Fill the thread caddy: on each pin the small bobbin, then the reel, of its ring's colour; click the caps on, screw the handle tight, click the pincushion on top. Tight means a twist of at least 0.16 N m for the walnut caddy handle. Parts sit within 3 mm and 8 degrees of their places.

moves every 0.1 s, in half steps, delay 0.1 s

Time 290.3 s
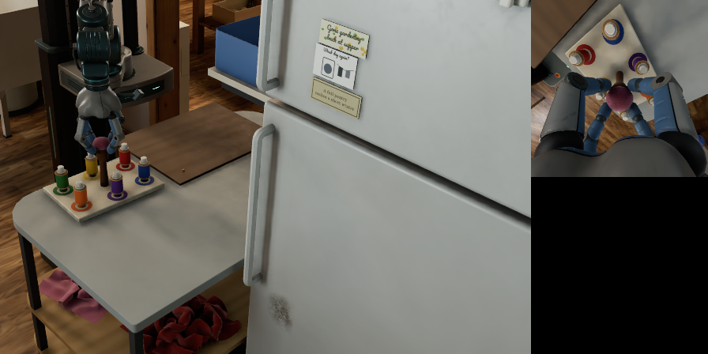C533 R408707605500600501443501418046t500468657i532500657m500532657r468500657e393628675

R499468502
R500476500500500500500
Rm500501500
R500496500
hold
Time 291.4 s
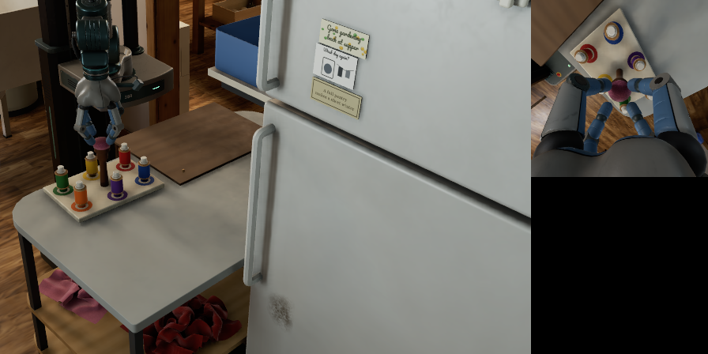C533 R408701606500600500443500418040t500471657i529500657m500530657r470500657e393627675

Rt500501502
Rt500499502i502500503m500502503r498500503
Rt500503500i498500501m500498501r502500501
Rt500509496i488500495m500488495r512500495
Rt500519491i473500485m500473485r527500485
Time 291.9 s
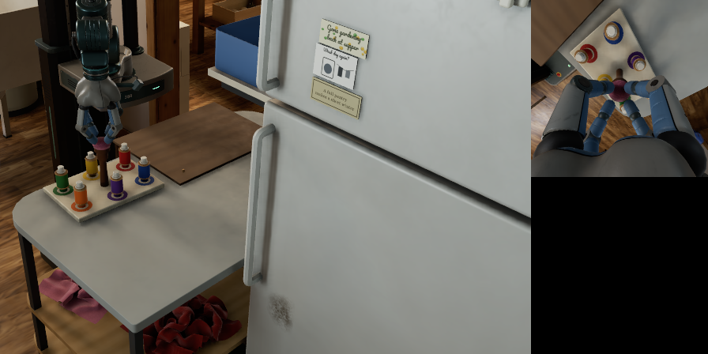C533 R408702606500600500443500418027t500477657i523500657m500523657r477500657e393627675

Rt500502499i495500498m500495498r505500498
Rt500505498i491500495m500490495r510500495
Rt500494504i506500504m500505504r495500504
Rt500502499i495500498m500494497r505500498
R500506500t500493504i511500506m500510505r489500505
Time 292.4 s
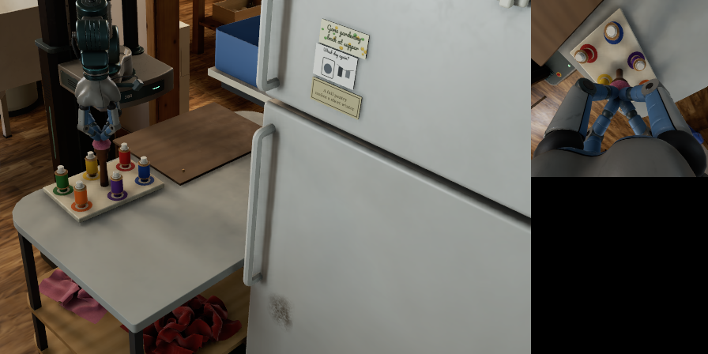C533 R408702606500600500443500418010t500484654i512500653m500513653r488500653e393627675

R500510500
R500514500i509500504
R500516500m500508503r495500502
Rm500508503
Rm500510504
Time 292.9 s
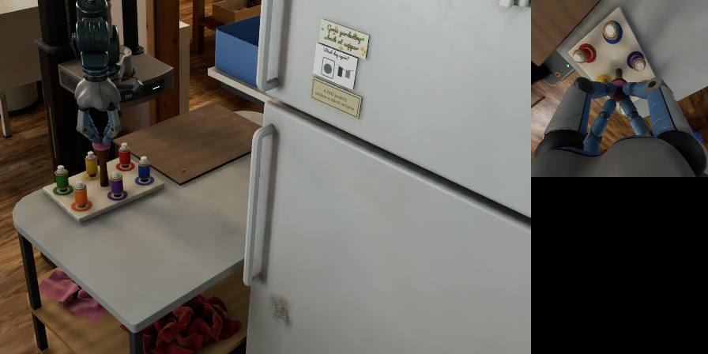C533 R407703605500600499443500418019t500479657i521500657m500517654r478500657e393627675

Rm500511505
Rt500499500m500511506
Rm500511506
R499498502t500485500i515500500m500519502r486500500
R501478509500498500500t500474500i529500500m500529499r472500500
R505464526500496500500t500474500i529500499m500518498r474500500
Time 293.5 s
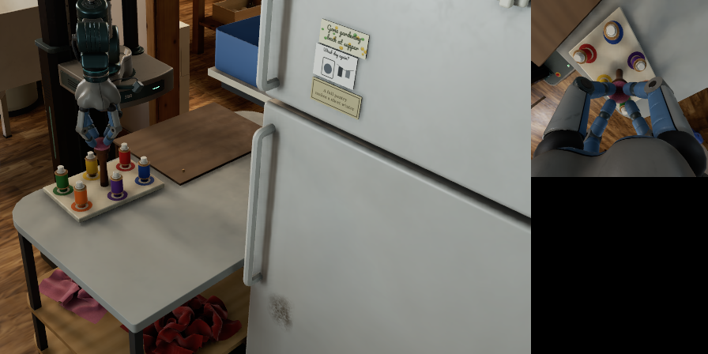C533 R407703606500600500443500418036t500475657i524500657m500530660r476500657e393627675

R509462550500492500500t500488500i514500500m500506498r487500500
R512474575500488500500t500499500i501500500r498500500
R516488594500484500500m500497499r502500500
R518500605500482500500
R519508608502482501500
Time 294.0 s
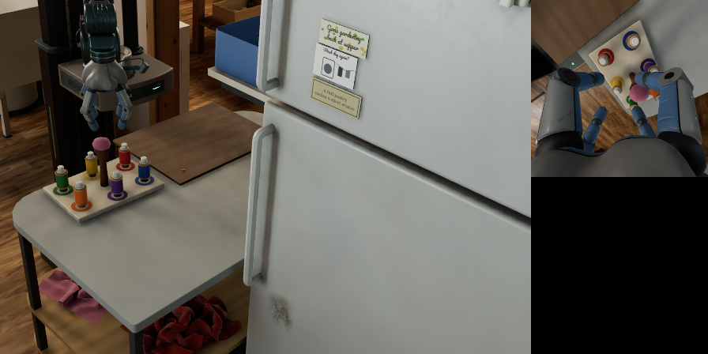C533 R410696623500600499452499412072t500454657i546500657m500546658r454500657e391619695

R519514608502482501500
R517518607502482501500e472494579
R517522607503482499500
R516524604503484499500
R518526603502484501500
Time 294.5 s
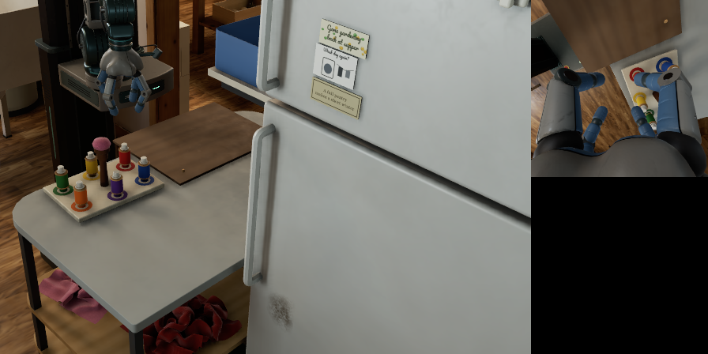C533 R415701651500600499467499406071t500455657i545500657m500545657r455500657e384618717

R520528606504482501500
R516528598504484500500
R514528587503486499500
R514526576502486501500e450520519
R513520563502488501500e430508476
